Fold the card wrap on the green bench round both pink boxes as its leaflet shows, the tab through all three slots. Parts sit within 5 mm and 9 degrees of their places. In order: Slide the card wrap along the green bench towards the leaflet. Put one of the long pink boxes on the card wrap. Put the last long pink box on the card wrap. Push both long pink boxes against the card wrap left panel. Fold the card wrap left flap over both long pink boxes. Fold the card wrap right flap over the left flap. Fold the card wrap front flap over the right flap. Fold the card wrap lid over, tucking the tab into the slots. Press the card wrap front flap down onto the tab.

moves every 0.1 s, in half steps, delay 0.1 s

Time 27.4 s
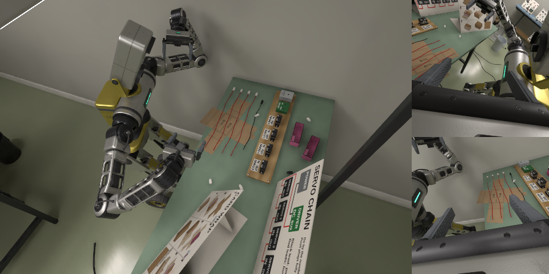C556 R469694383529532590595506468110e393714323 L453675481497545411402479493110e472720540

hold
R500494500 L500494500
R500482500e500482500 L500482500e500482500
R500466500e500464500 L500464500e500466500
R500452500e502454500 L500452500e500452500
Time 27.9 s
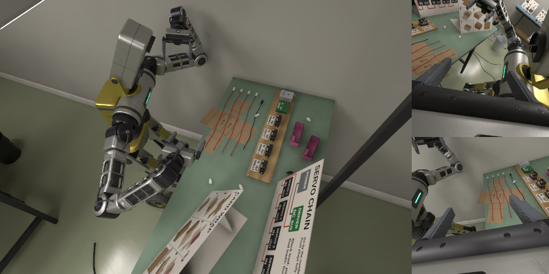C556 R469691383529532590595506468110e393712323 L453672481496545411403479493110e472718540

R500448500e506456499 L500448500e502448500
R502452500e504460499 L500454500e502452500
R500462500e502464500 L500462500e500462500
R500464500e500464500 L500464500e498466500
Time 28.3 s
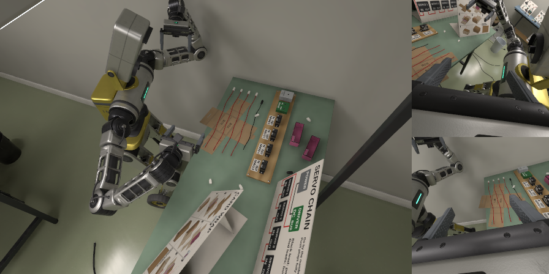C556 R469681383529532590595506468110e394703323 L453662481497545411402479493110e473707540

R500468500e494458501 L500468500e498468500
R500478500e492466499 L500480500e496480501
hold
L500498500
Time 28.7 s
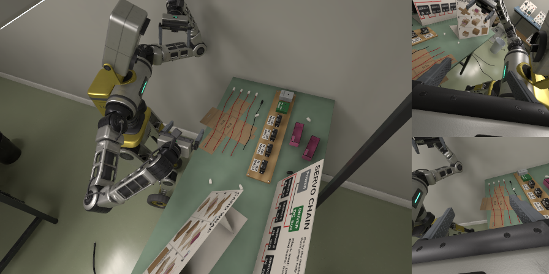C556 R469675383529532590595506468110e393695323 L453656481497545411402479493110e472701540

hold
hold
hold
R500502500
R504512501498500502500
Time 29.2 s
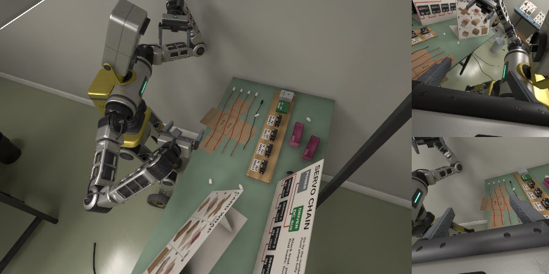C556 R469675383529532590595506468110e393695323 L453656481497544411402479493110e472701541

R507532505495500507500e510512503
R511554509489502511500e515522504
R516576512484502516500e523532507
R518592518480502519500e532540510
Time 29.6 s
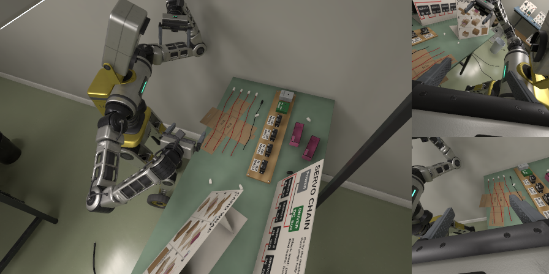C556 R471682384528537589594509467110e394698323 L453656481497544411402479493110e472701541

R521604524478502521500e534546514
R520616528474504521500e539552519
R518618534470504520500e541552523
R519618538468506518500e544552527
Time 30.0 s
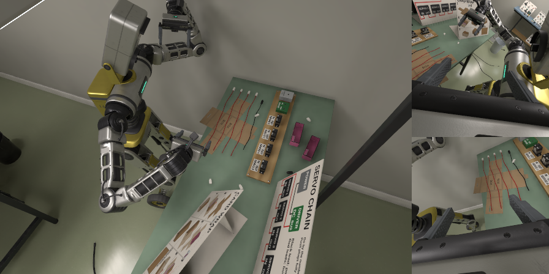C556 R475704389522554581591517463110e401707326 L453656481497545411402479493110e472701541

R517610542466506516500e548550532
R517602542465506512500e549550536
R518586544467508506500e547546538
R518574544470510502500e541542539
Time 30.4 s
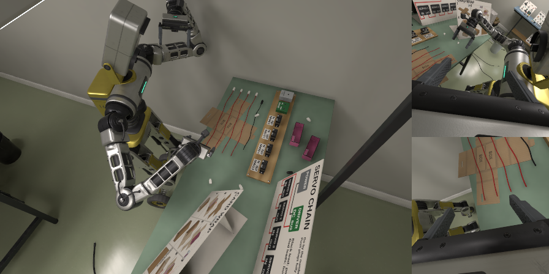C556 R479727398517574565588518456110e411719333 L453656481497545411402479493110e472701541

R515558542472510500500e539536539
R515544538475508495500e537530538
R514532534481508494500e531526534
R512522529485508494500e524520529
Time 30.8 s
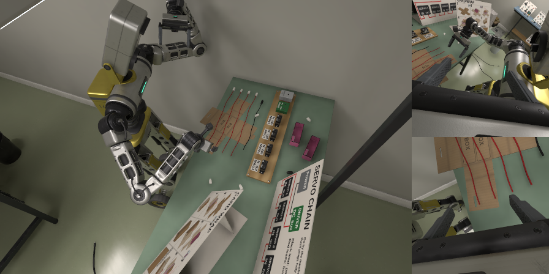C556 R482741407521586547584508447110e420727342 L453656481497545411402479493110e472701541

R509512523489506493500e517512522
R506506515e512508515
R503502508498502498500
hold
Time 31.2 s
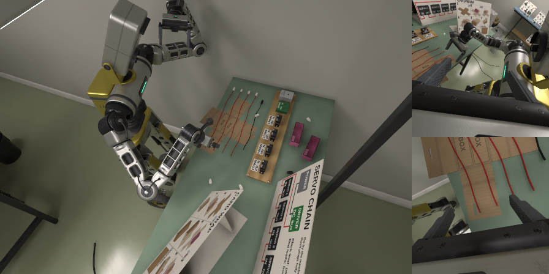C556 R484744412526588539582501443110e424730347 L453656481497544411402479493110e472701541

R500500500
hold
R500500498500498500490
R500510500
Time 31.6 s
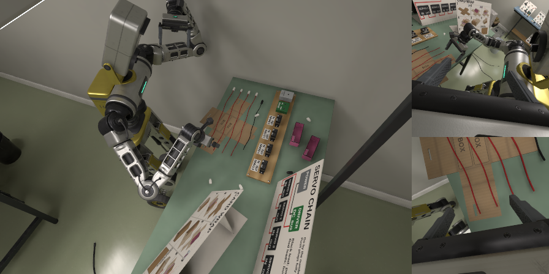C556 R484744412527588538582500443110e424730347 L453656481497544411402479493110e472701541

R500526500
R500540500
R500546500
R500540500
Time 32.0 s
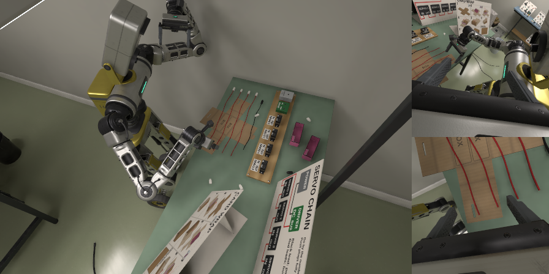C556 R484750412527588539582500443100e422731347 L453656481497544411402479493110e472701541

R500530500
R500516500
hold
R500504500
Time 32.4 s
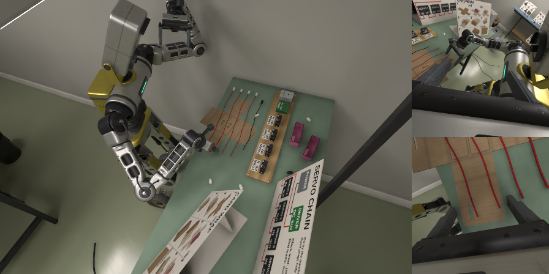C556 R484755412527588539582500443100e419733347 L453656481497544411402479493110e472701541

R500504500500500500480
hold
hold
hold
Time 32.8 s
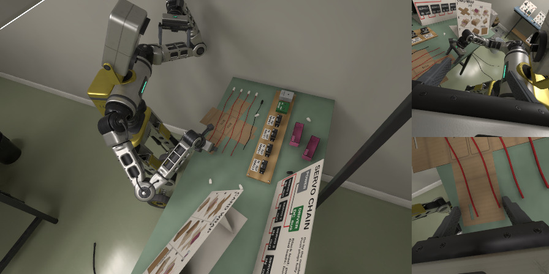C556 R484755412527588539582500443083e419733347 L453656481497544411402479493110e472701540

R500504498
R494502487498498500500
R489500475
R484500466500498500500
R481500464500496500500
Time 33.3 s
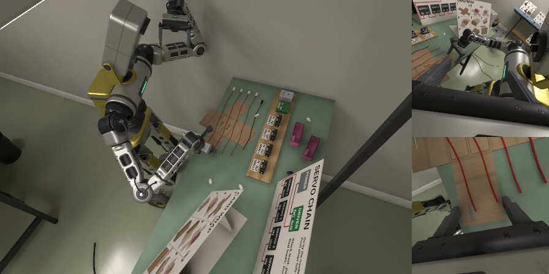C556 R483755409526588539583500444083e417732345 L453656481497544411402479493110e472701541

R481500462
R481500462498496500500
R483500464
R486500471500498500500
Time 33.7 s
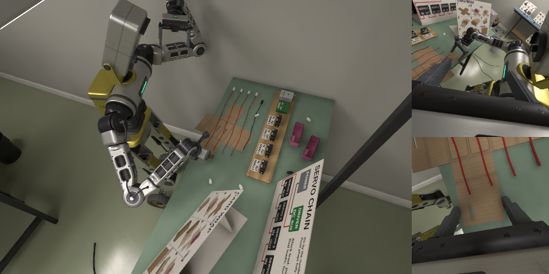C556 R479755401525588539585499447083e410728339 L453656481496544410402479493110e472701540

R492500485
hold
hold
R499500496
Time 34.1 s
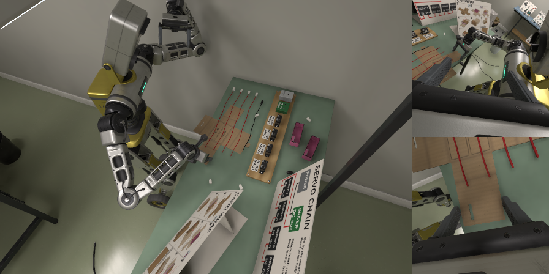C556 R477755398525588540585500447083e407726336 L453656481497544411402479493110e472701540

R494500483500498500500
R485498464498496502500
R477498446498494502500
R470500437498492500500e448460470
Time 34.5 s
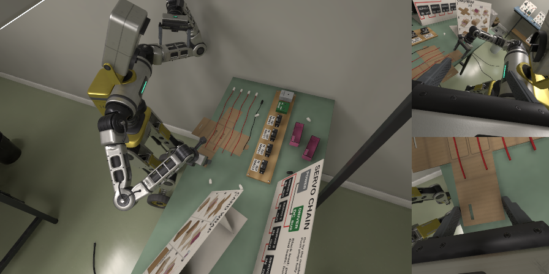C556 R475755393524589540586500449083e404724334 L453656481497544411402479493110e472701541

R469500431498492500500
R469500429496492502500
R471500429494492503500
R471502429494490503500
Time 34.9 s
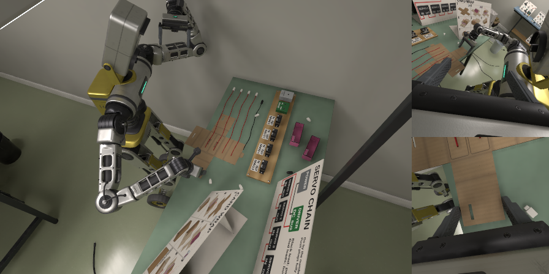C556 R469755378521590539589500454083e393713328 L453656481496544410402479493110e472701541

R473502427494490503500
R475500427492488503500
R479500430491484505500
R486500433491480505500
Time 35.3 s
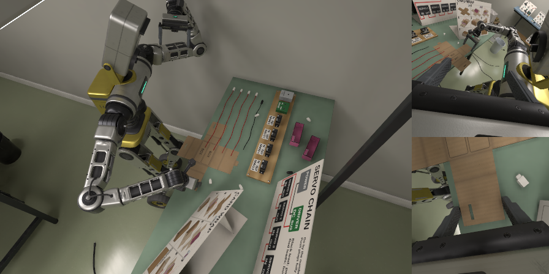C556 R463755363516592536592499462083e386697323 L453656481496544410402479493110e472701541

R492502440488476503500
R499502448486472504500
R505502461486470504500
R508502469486472504500
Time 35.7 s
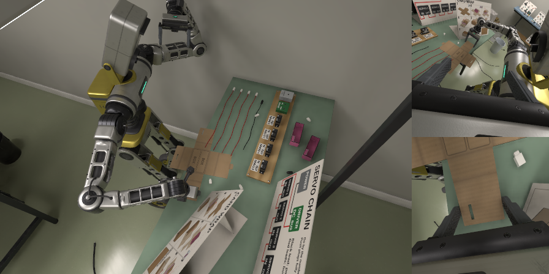C556 R462755351507595531598500480083e387697323 L453656481497544411402479493110e472701541

R507504479490478501500
R506504487496484501510
hold
R502500498
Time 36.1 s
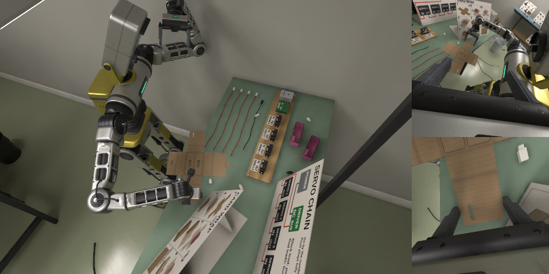C556 R463756347501597526600500495094e391704325 L453656481497544411402479493110e472701541

hold
R500496500
R500476502
R501452506
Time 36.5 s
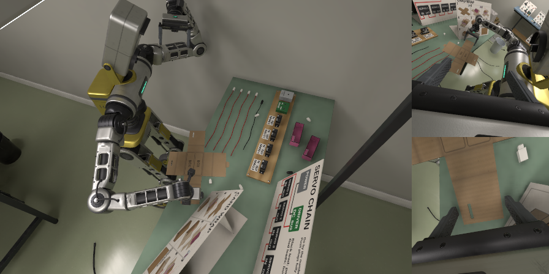C556 R464755347501597526600500495093e391704325 L453656481497545411402479493110e472701541

R502442534504510498500
R506444566508518497500
R507452590510526497500
R509458602514530496500
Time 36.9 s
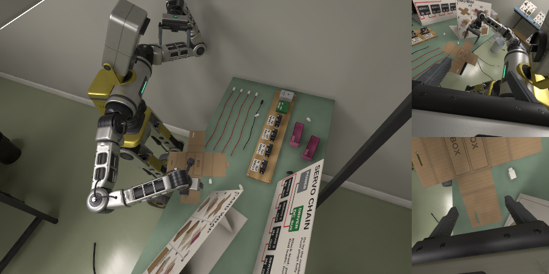C556 R464743356505596529599499486093e392702324 L453656481497545411402479493110e472701541

R507464606513530494500
R507464606513530494500
R510464608513530494500
R510464608516532496500
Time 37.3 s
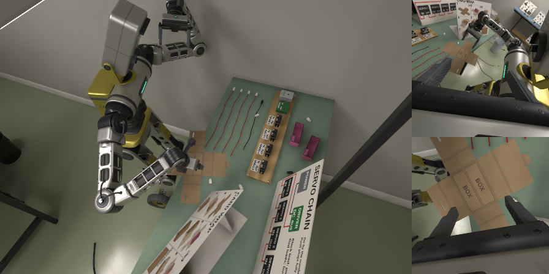C556 R466736376515593534594497466093e396706325 L453656481496545411402479493110e472701541

R509464606514532496500
R509464602514530496500
R507468588512524497500
R504476566510520497500
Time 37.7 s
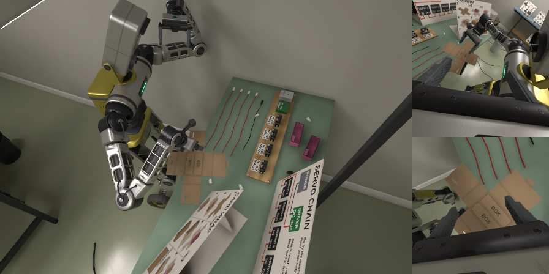C556 R468728401527588539583499444093e410715331 L453656481497545411402479493110e472701541

R502488534
R502496512
hold
hold
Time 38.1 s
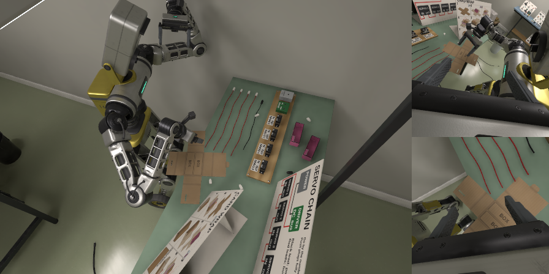C556 R468725407531587539579500439093e419717335 L453656481497545411402479493110e472701541

B500500499
B504500492
B510500480
R502502498 B518499465
B524499452
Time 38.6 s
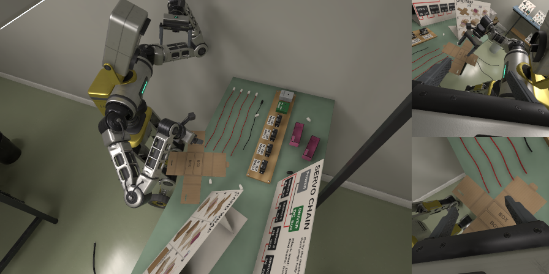C556 R468725405532587538577500437093e417717334 L455656479494544411402479496110e476701538

L503500495 B530499441
R500500498 B534498432
R499500498500502500500 B536497427
B536497426
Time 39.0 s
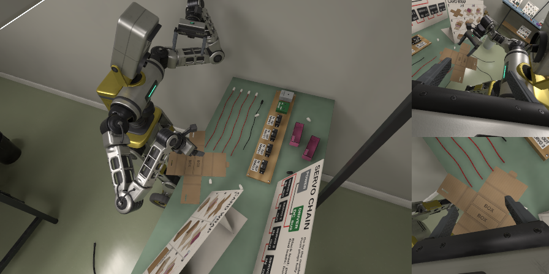C556 R471725389538587533566500425093e408717328 L471656465479544413403479512110e501701519

B536498427
B534498431
B530498438
B525499449
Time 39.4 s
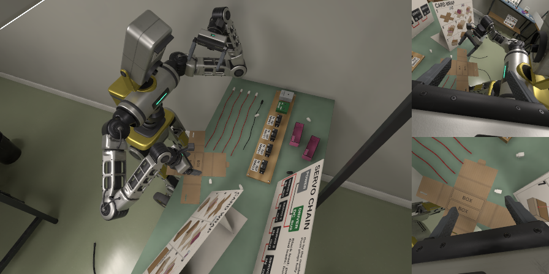C556 R470725368544587523547500412093e395717323 L486656442461544419408479533110e527701489

L497500502 B519499461
B512500476
R501500502 L500500503 B505500490
R500500503500498500500
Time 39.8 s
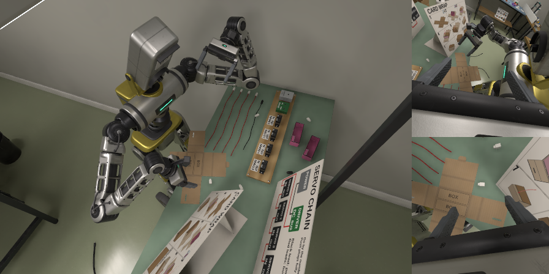C556 R468725357547587518536500407093e388717321 L493656428451545425413479544110e539701470

hold
R500500500
R502500499 L500500500
hold
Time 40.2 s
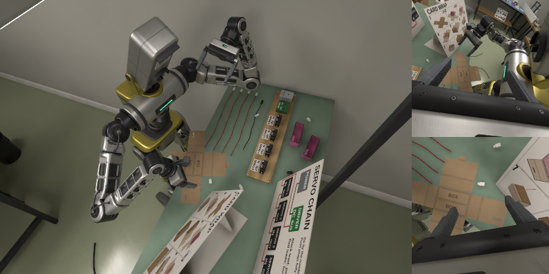C556 R467725357546587518537500407093e388717321 L493656428451544425413479544110e539701470

hold
hold
L522518498503500498460e498516530
L547536499506500495460e492526562
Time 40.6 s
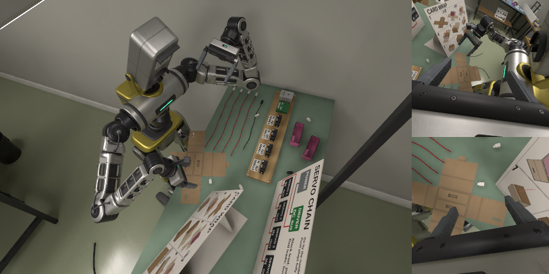C556 R468725357546587518537500407093e388717321 L493656428451545425413479544107e539701470

L570552499508500491460e487534584
L580562499510500490464e481528593
L587568498511500489500e476518597
L589566497511500489500e478502588
